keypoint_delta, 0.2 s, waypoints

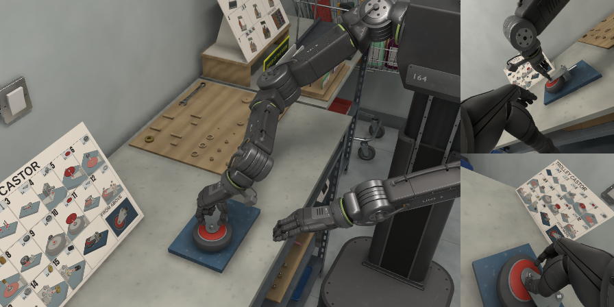R -46 856 843, 0 100 0, -100 0 0, 15, tips 13 20 104, 12 59 105, 6 36 63, -8 33 56, -18 33 50. L 152 822 760, -29 96 3, 95 29 -11, 81, tips 13 10 103, 18 -89 104, 3 -90 105, -11 -90 102, -24 -88 86. Base. Camera 938, 0 61 79, 100 0 0

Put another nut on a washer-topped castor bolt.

R504475525500501503500501497t500500500i500500500m500500500r500500500l500500500 B500500500
